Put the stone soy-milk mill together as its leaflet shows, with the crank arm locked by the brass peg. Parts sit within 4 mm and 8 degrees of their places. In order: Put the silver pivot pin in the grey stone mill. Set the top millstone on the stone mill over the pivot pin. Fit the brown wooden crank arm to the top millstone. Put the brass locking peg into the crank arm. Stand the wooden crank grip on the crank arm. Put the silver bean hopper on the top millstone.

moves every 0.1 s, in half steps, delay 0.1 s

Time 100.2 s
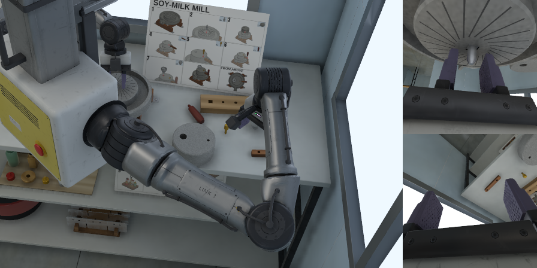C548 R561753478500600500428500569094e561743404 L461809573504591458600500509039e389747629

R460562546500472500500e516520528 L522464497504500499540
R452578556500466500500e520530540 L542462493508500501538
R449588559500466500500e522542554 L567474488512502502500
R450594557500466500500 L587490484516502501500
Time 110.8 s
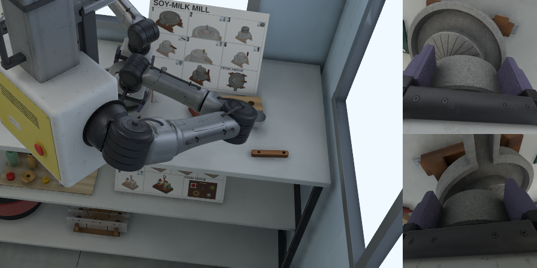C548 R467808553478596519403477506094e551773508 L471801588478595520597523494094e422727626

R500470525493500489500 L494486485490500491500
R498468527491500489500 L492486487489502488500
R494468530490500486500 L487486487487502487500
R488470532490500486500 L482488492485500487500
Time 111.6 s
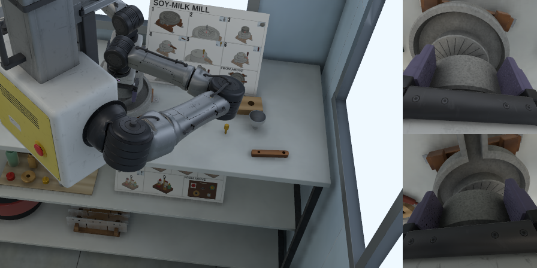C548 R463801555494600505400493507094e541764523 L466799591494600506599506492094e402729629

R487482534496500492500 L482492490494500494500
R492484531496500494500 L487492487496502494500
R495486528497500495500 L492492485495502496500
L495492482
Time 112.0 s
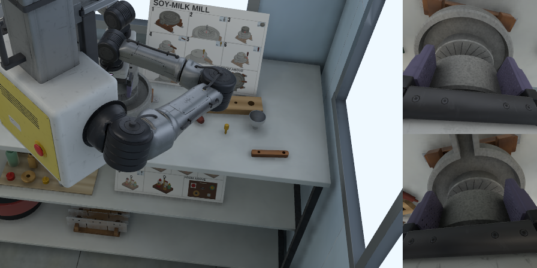C548 R459800558499600500400499507094e535761528 L462799593500600501600500492094e392731629

hold
hold
R505502525 L502506482
R506516527 L503518484
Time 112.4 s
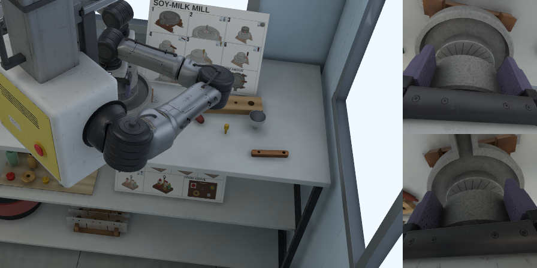C548 R459800558500600499400500507094e535761529 L461799593500600500600500492094e391731629

R504524527 L501528484
R503524524 L500528481
R503524522 L500526481
R503520522 L501522479e518506502
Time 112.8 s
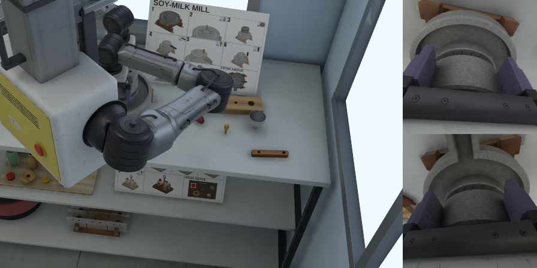C548 R459806558500600499400500507094e534764528 L462806594500600500600500492094e392735630

R505508523 L501510479
R503500522 L501502479
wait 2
R503500511500500500514 L499502489500500500514
R499500502 L499502497
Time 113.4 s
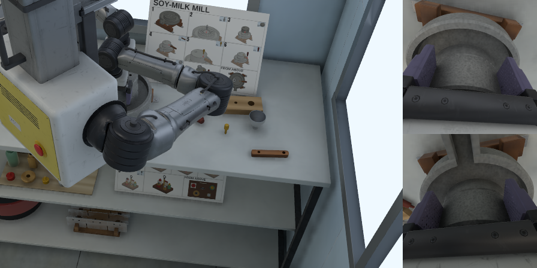C548 R459809558500600500400500507094e534766527 L462809594500600500600500492094e393735630

R499500491 L499502508
R499494483500500500460 L501496517
R499470485500500500460 L501472517500500500500
R500446494500500500460e506462508 L501446509
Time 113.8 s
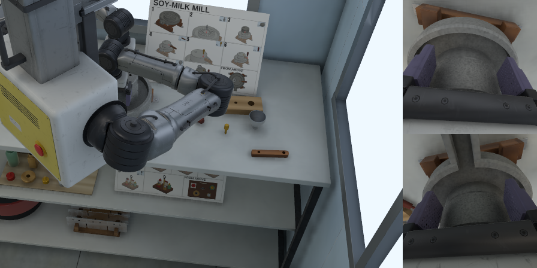C548 R459808556500600500400500508094e535766527 L462808596500600500600500492094e393736630

R509436499500496500460e508456507 L497436510
R521442499500492500462 L491440516
R544456493502486501500 L477458532
R570472491503478499500 L462474551
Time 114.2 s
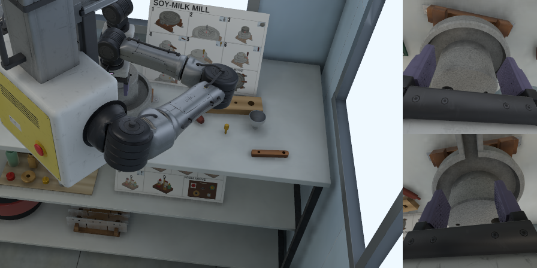C548 R463795555500600501400500502059e539758526 L459795600500600500600500492094e385730629

R599492488504468499500 L449496574
R616508485506460500500 L437516589e414514480
R625518484506458502500 L435534590e421518478
R627524485506458502500 L439542583e437520480
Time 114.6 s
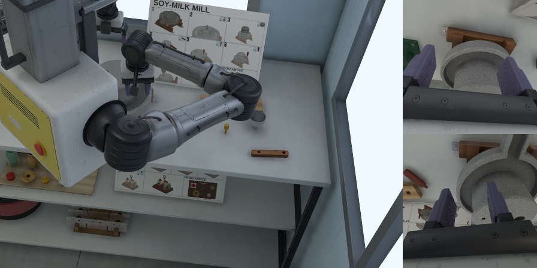C548 R482795553499600505402500480048e552756514 L449796614500600500600500492094e372731626

R627526485506458502500 L453540567
R625524484506458502500 L468530546
R625524484506458502500 L484518522
R625526484506456502500
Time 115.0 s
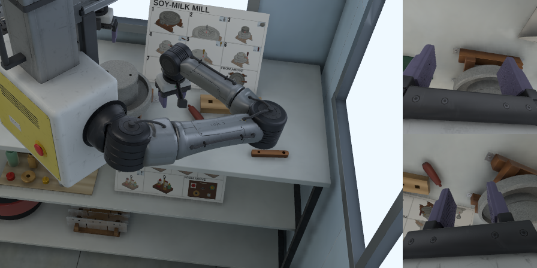C548 R512801549495600508414499448048e569756485 L440804627500600500600500492094e361735623

R625528484506456502500
R623530483505458504500
R623530483505458504500
R623532483505458504500
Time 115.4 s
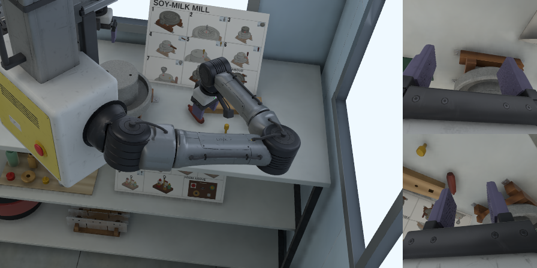C548 R538807546489599509434500425048e573756466 L440804627500600500600500492094e361735623

R621534485505458504500e505498451
R621536485504458506500e502500467
R621538485503458505500e501502479
R621540483503458505500
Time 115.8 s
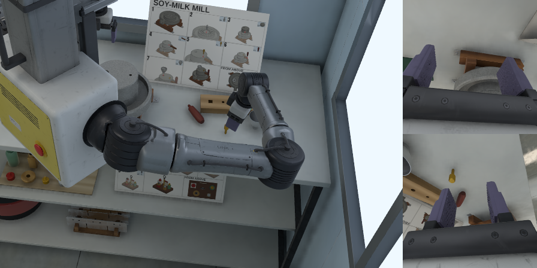C548 R560813543483598508456500410048e574756459 L440804627500600500600500492094e361735623

R617542483503458505500
R617542483503458505500
R614544485501460504500
R608542485501462504500
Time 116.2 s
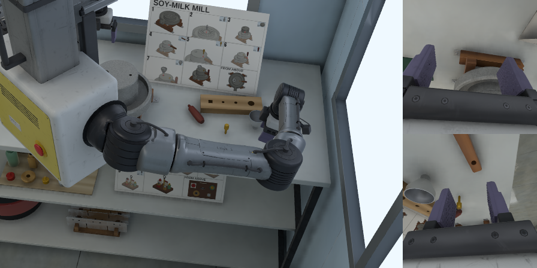C548 R588823539476597503487500401048e573760462 L440804627500600500600500492094e362735623

R585534490501470503500
R559524492499480502500
R528514497500488500500
hold
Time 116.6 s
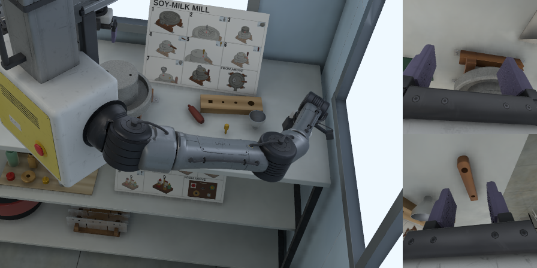C548 R601828537473596499503500400048e571763469 L440804627500600500600500492094e362735623

hold
hold
hold
hold
hold
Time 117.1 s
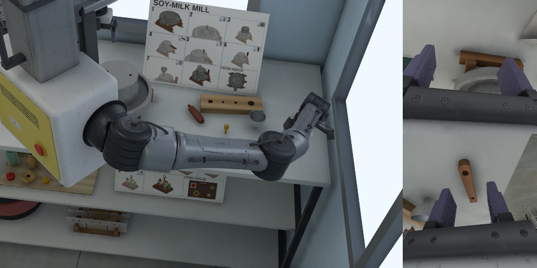C548 R601829537474597499504500400048e571763470 L440804627500600500600500492094e362735623

R499500502
hold
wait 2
R489520503
R477540505
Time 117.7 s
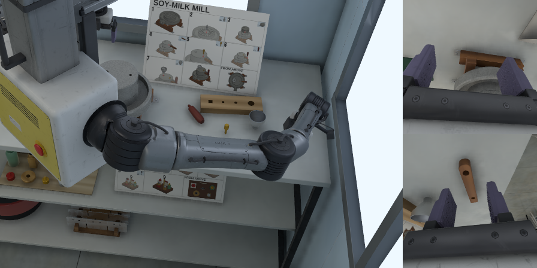C548 R601830537474597500504501400048e571764470 L440804627500600500600500492094e362735623

R471552505498500499500
R473548504498500499486e494518506
R480542502e494514504
R485534499
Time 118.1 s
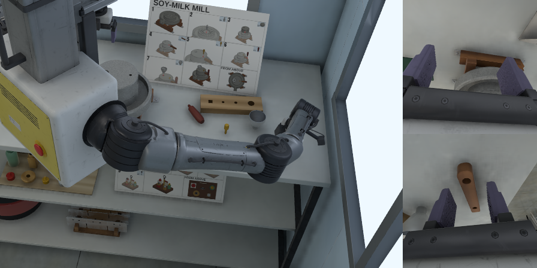C548 R596839538474597498504499400048e570767471 L440804627500600500600500492094e362735623

R492522499
hold
hold
R503498499500500500466
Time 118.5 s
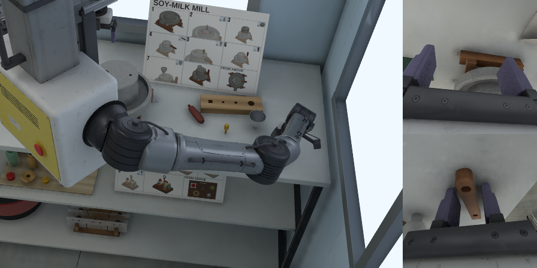C548 R594843538474597499504500400034e569769472 L440804627500600500600500492094e362735623

hold
hold
hold
hold
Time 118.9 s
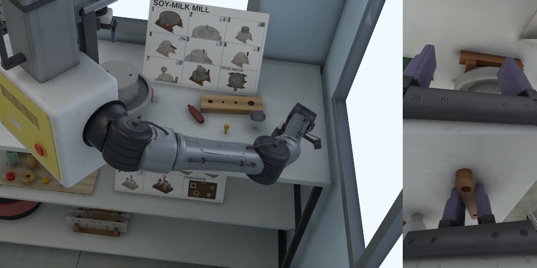C548 R594842538474597499504500400019e569769472 L440804627500600500600500492094e362735623

hold
R497482501
R492462504
R473452510500502500500
R448454519
